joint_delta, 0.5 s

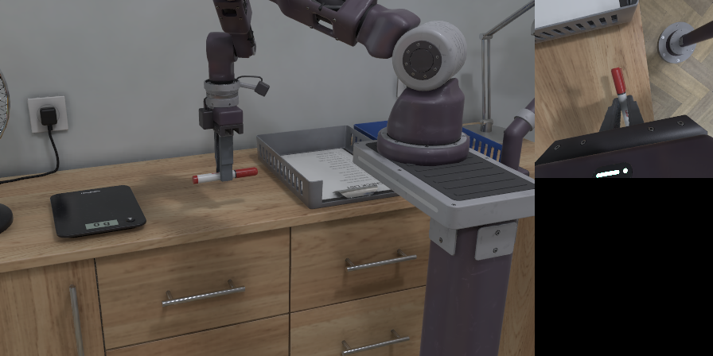R joints -43 67 -43 94 -118 -46 58, 552 170 86, 0 0 -100, -100 -3 0, 15. Camera -653 506 556, 88 -31 -36, -34 -94 0

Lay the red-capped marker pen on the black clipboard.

R510486486502484484494485
